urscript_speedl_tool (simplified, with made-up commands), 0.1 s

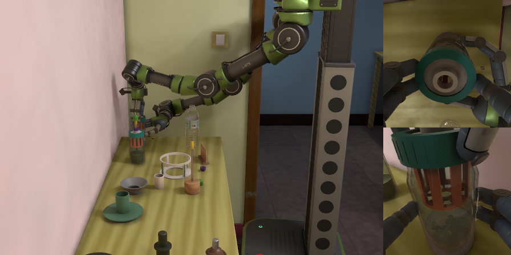R -237 761 2090, -73 20 -65, -67 0 74, 59, tips 0 -39 145, 12 37 145, -12 37 145. L -239 686 2085, 0 100 -3, 19 3 98, 56, tips 0 36 144, 12 -38 146, -12 -36 146. Camera 823, 0 33 94, 100 0 0

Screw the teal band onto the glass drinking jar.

right: speedl(in_tool([0.000, 0.000, 0.000, 0.00, 0.00, 0.00]), a=5)
right: rq_move(139)
right: set_thumb([0.000, -0.086, 0.015])
right: set_index([0.000, 0.062, 0.005])
right: set_middle([0.000, 0.057, 0.006])
left: speedl(in_tool([0.000, 0.000, 0.000, 0.00, 0.00, 0.00]), a=5)
left: rq_move(144)
left: set_thumb([0.000, 0.081, 0.015])
left: set_index([0.000, -0.072, 0.010])
left: set_middle([0.000, -0.067, 0.010])
